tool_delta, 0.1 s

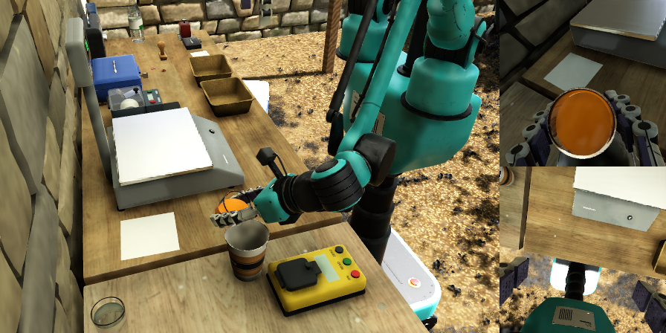R 10 279 937, 0 100 0, -31 0 95, 116. L -42 559 615, -69 58 42, 52 0 85, 56. Camera 717, 0 59 81, 100 0 0

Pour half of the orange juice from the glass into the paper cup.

R500501500500500500500 L501500499500526500491
